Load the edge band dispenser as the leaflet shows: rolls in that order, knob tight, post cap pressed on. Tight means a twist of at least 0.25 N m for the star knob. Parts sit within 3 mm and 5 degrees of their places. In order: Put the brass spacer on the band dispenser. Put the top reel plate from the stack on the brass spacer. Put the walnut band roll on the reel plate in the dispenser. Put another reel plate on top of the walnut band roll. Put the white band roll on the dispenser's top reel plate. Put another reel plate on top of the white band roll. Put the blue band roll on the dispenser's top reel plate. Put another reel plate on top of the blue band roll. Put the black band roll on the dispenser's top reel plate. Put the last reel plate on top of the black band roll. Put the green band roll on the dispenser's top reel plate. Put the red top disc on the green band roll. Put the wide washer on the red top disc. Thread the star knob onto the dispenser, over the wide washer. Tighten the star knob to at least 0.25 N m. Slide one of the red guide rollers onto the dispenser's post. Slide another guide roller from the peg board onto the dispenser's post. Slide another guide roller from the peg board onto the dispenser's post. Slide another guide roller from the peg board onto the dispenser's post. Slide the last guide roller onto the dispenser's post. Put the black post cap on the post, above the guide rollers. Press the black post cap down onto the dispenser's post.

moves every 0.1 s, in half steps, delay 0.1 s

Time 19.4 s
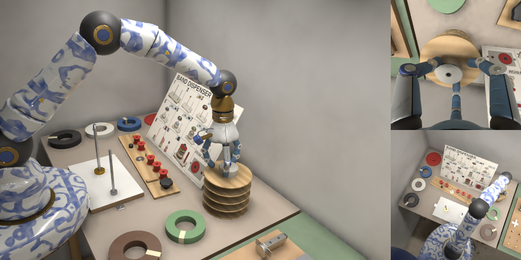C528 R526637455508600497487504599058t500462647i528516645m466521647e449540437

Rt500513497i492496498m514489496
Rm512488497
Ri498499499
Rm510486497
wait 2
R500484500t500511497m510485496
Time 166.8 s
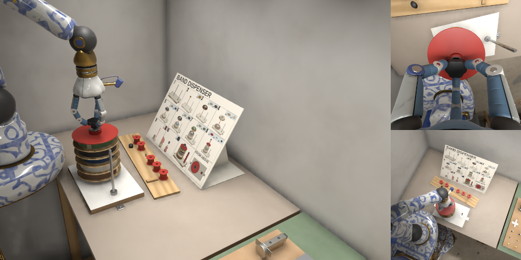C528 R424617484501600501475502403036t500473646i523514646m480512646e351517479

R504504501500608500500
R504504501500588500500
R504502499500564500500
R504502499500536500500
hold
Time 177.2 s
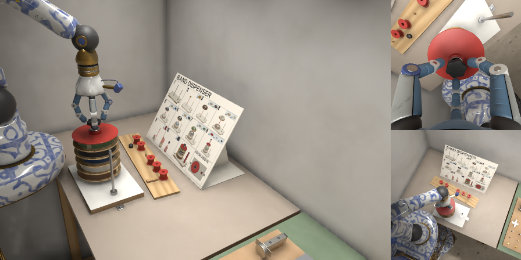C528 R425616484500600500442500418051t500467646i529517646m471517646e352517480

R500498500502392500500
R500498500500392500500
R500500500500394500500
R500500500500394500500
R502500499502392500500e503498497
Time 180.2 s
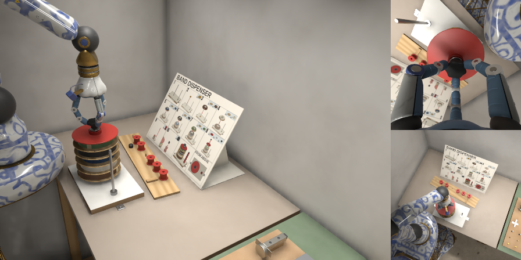C528 R425617484500600500436500577033t500475645i522512645m479512645e354516470

R500500500500596500500i478487488
R500500500500606500500
R500500500500608500500
R500500500500606500500
R500500500500606500500
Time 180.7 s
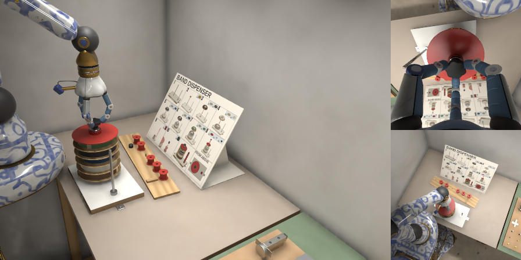C528 R425617484500600500517500599033t500475645i522512645m479512645e354516471

R500500500500608500500
R500500500500608500500
R500500500500608500500e499500512
R500500500500608500500
R500500502500606500500
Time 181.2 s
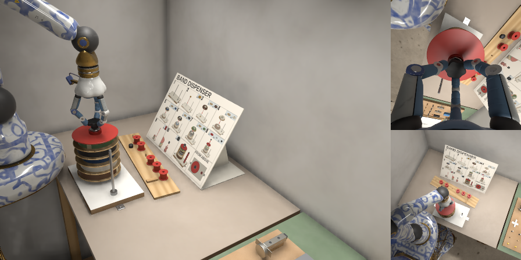C528 R425617484500600500592500539033t500475645i521512645m479512645e353516473

R500500502500606500500
R500500502500608500500
R500500502500608500500m523489488
R500500502500608500500
R500500502498606500500
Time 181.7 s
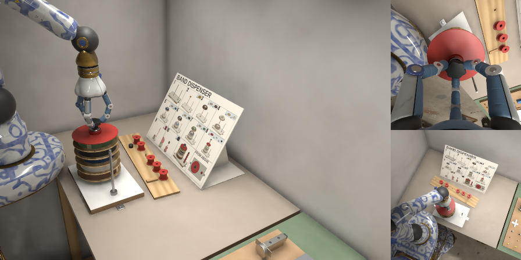C528 R425617484500600500582500443033t500475645i521513645m479512645e353516474

R500500500498606500500
R501500502500608500500e498502514
R501500502500608500500
R501500502500606500500
R502500500498606500500
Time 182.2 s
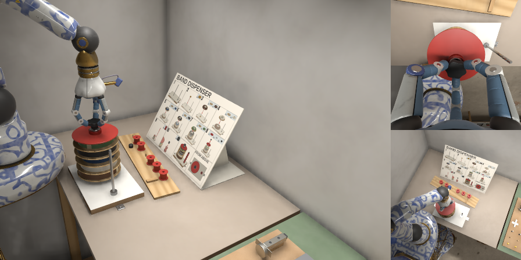C528 R424617484500600500496500400033t500475645i521513645m479512645e353517477

R502500500498608500500
R502500500500608498500
R502500500500604498500e496504522
R502500500498584500500
R502500500498560500500
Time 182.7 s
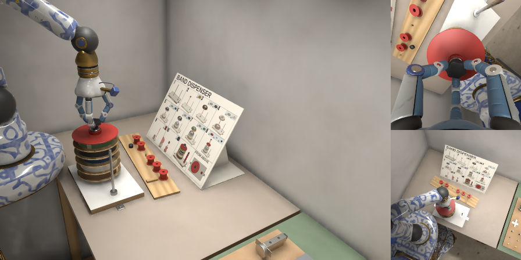C528 R424617484500600501414500449033t500475645i521512645m479512645e352517481

R502500500500532500500
R502500500500512500500
hold
hold
Rt500512495i484490492m518491491
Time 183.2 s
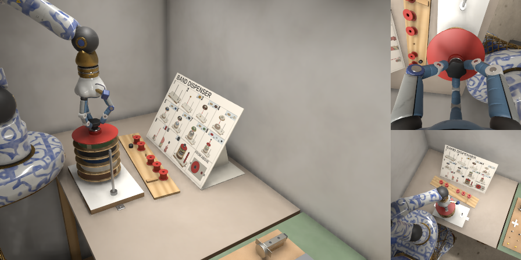C528 R424617484500600500403500476033t500475645i521513645m479512645e352517483

R502498500t500504499i494496498m506497498
R502496500t500499500i501500500m499500500
R500494500500494500500t500499500i501500500m499501500
R500496500500476500500t500498500i501500500m499501500
R500498500500454500500t500498500i501501500m499501500
R500500500502426500500t500495500i504502500m496502500
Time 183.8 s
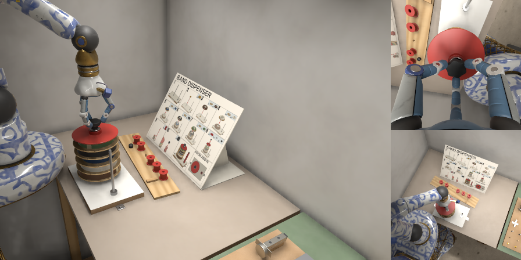C528 R425617484500600500407500464038t500473645i524514646m477514645e351517483

R500500500502404500500t500495501i505503501m494503501
R500500500500394500500t500495501
R500500498500392500500i503502501m496502501
R500500500500392500500t500498500
R500500500500394500500t500498500
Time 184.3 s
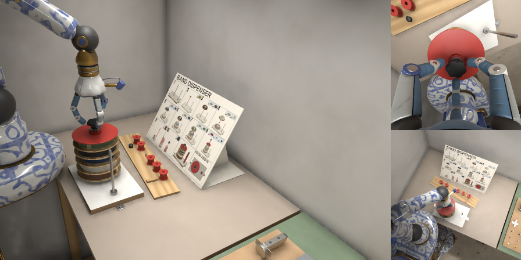C528 R425617484500600500471500404050t500467646i529517647m471517646e352517478

R500500500500394500500
R500498500502392500500t500499501i501500500
R500498500502392500500e501500496
R500500498500392500500
R500500500500394500500
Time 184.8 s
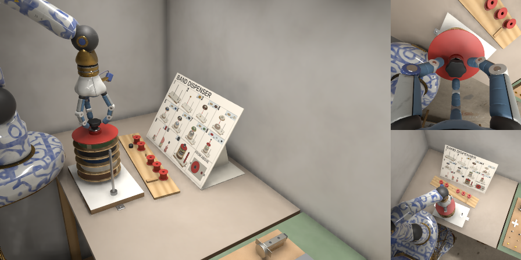C528 R425617484500600500565500424052t500465647i530517647m471517647e352516475

R500500500500394500500
R500500500500392500500
R500500500500392500500
R500500500500394502500
R500500500500394502500
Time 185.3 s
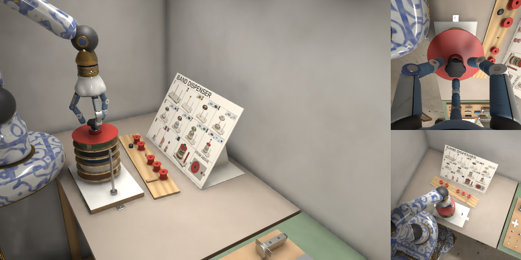C528 R425617484500600500599500515053t500465647i530517647m471517647e352516473

R500500500500392500500
R500498500502392500500
R500498500500394500500
R502500500500392500500e500500502
R500500500500392500500
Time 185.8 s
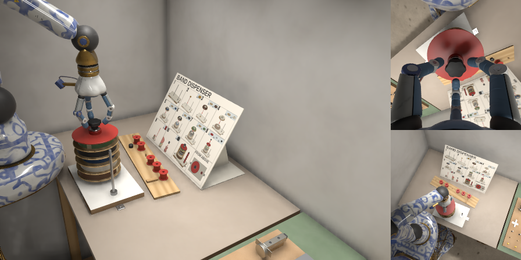C528 R425617484500600500540500592053t500465647i530517647m471517647e353516471

R500500500500394500500
R500500500500394500500
R500500500500396500500t500503500i497499500m502498500
R500500500500414500500t500506498i494497498m506496498
R500500500500438500500t500503500i498499500m502499500
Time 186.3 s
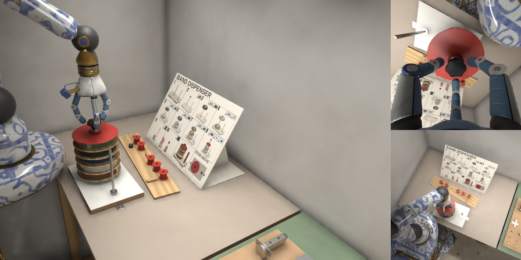C528 R425617484500600500447500585050t500467647i529517647m471516647e353516470

R500500500500468500500t500505500i496498500m504498500
R500500500500490500500i497498501m503499501
R500502500t500505500
Rt500505500i496498500m504498500
R500502500t500505500i498499500m504497500
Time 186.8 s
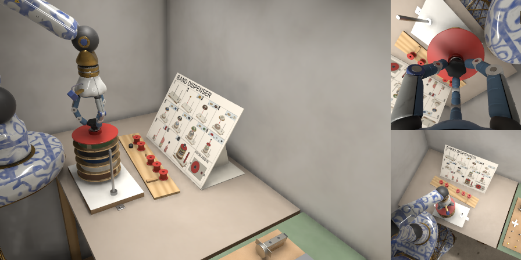C528 R425617484500600500430500572038t500473647i524514647m477514647e354516470

R500502500500504500500t500499500i499500500m504497500
R500502500500522500500t500505498i493496498m505497498
R500502500500546500500t500513494i483490492m515491492
R500502500500574500500t500521491i474485486m524486486
R500502500500596500500t500522490i473485484m525485485
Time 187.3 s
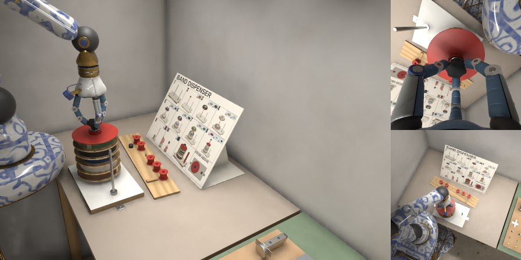C528 R425617484500600500449500586034t500475646i523512646m479512646e354516470

R500500500500606500500
R500500500500606500500
R500500500500606500500
R500500500500606500500
R500500500500608500500
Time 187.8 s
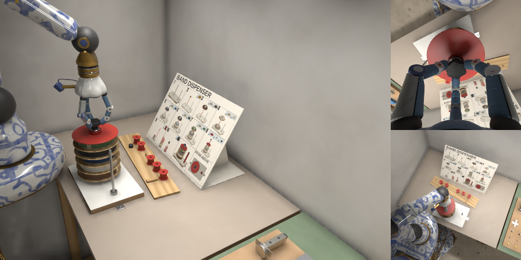C528 R425618484500600500543500590032t500476646i521512646m479512646e354516471

R500500502500608500500e499500512
R500500502500608500500
R500500502500606500500
R500500500500606500500i476484486
R500500500500606500500
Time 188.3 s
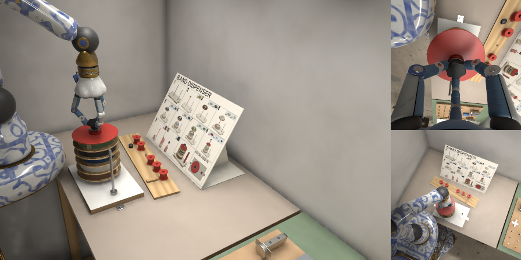C528 R425618484500600500599500512032t500476646i521513646m479511646e353516473

R500500502500606500500
R501500502500606500500
R501500502498608500500
R501500502498608500500
R502500500500608498500
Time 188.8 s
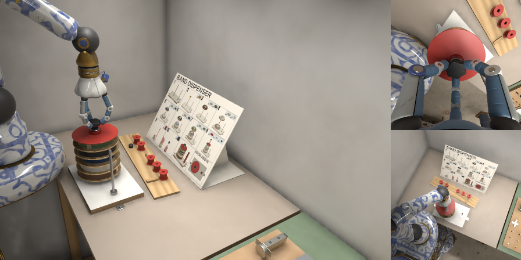C528 R424618484499600500564500423032t500476646i521512646m479512646e354516474

R502500500500606498500e494502515
R502500500498606500500
R501500502498606500500
R502500500500606500500
R502500500500608500500
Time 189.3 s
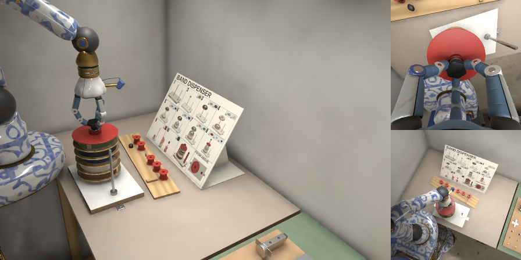C528 R424618484500600500470500405032t500476646i521513646m479512646e353517477

R502500500498608500500
R500500500498604500500
R500500500500584500500
R500500500500560500500e498502514
R500500500498532500500
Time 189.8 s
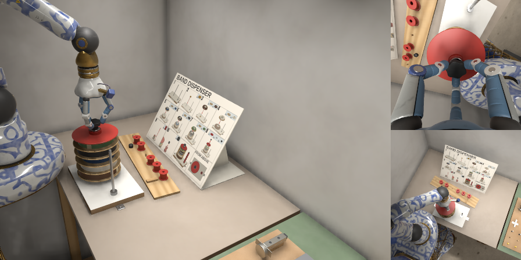C528 R424618484500600501407500463032t500476646i521512646m479512646e352517480

hold
R500500500500502500500
hold
Rt500516493i481487490m520489490
Rt500506498i493495497m507496497
R500498500t500499500i501500500m499500500
R500496500t500499500i501501500m499501500
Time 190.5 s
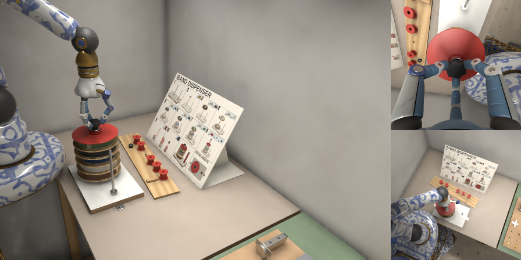C528 R424618484500600500404500472033t500476646i522513646m479512646e352517481

R502496500500496500500t500498500i501501500m499501500
R502496500500478500500t500498500i501501500m499501500
R500498500500454500500t500495500i504502500m495503500
R500500500500426500500t500493500i506503500m493504500
R500500498502404500500t500494500m494503500
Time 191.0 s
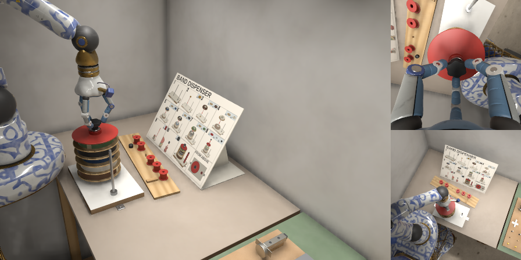C528 R425617484500600500410500456040t500472646i524514647m476514646e352517480

R500500498502394500500t500496500
R500500500500392500500
R500500500500392500500
R500498500500394500500
R500498500500394500500
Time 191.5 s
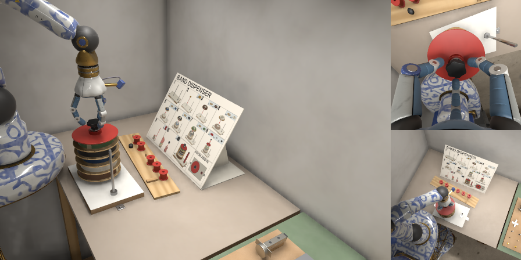C528 R425617484500600500485500401052t500466646i530517647m471517646e353516476

R500500500500392500500
R500500500500392500500
R500500500500394502500e502500499
R500500500500394502500
R500500500502394500500
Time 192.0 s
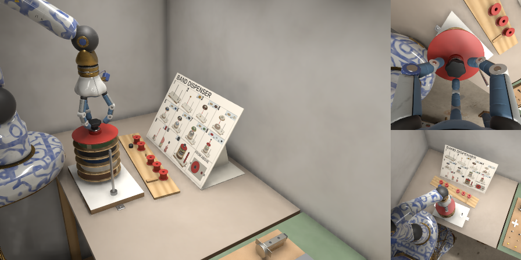C528 R425617484500600500575500434052t500466646i530517647m470517646e353516474

R500500500502392500500
R500500500500392500500
R500500500500392500500
R500500500500394500500
R500500500500394500500
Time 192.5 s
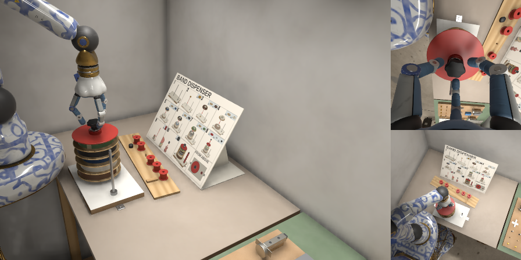C528 R425617484500600500596500528052t500466646i530517647m470517646e353516472

R500498500500392502500
R500498500500392502500
R500500498500394500500
R500500498502394500500
R500500500502392500500
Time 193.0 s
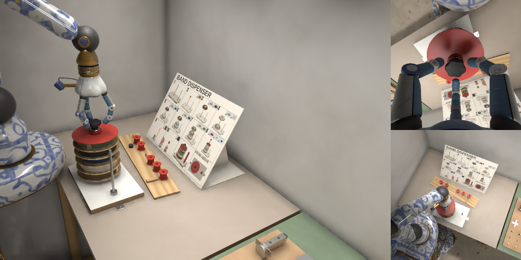C528 R425617484500600500528500596052t500466646i530517647m470517646e354516471

R500500500500392500500
R500500500500396498500t500503500i498499500m502499500e497500503
R500498500500416500500t500503499i496498499m504498499
R500500500500438500500t500509498i489493497m511494497
R500502500500466500500t500503500i497498500m503498500
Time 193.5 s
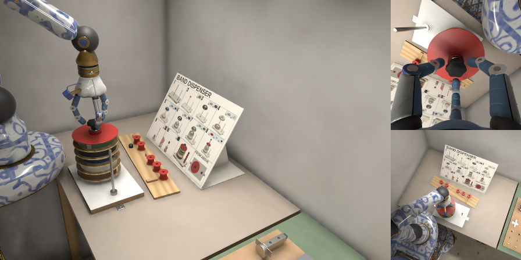C528 R425617484500600500439500579049t500468646i528516647m472516646e354516470

Rt500503501i497498501m502499501
Rt500502501i503502501m497502501
R500502500t500503501m498501501
Rt500504500
R500502500500504500500t500505500
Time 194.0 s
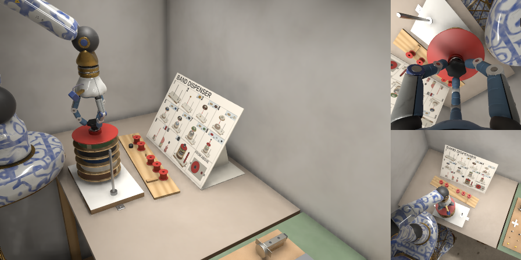C528 R425617484500600500428500569040t500474646i525514646m475515646e354516470

R500502502500522500500t500504499i495497499m505497499
R500502502500546500500t500511495i485491494m515491494
R498500500500574500500t500518491i476486489m524486488
R498500500500596500500t500521489i475486486m523486486
R498500501500606500500i477486487m523487487
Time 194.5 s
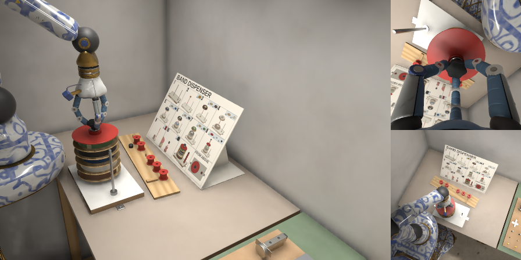C528 R425618484500600500454500589034t500476646i523513646m479512645e354516470

R500500502500608500500
R500498502500608500500m523489488
R500498502500606500500
R500500502500608500500
R500498502500608500500
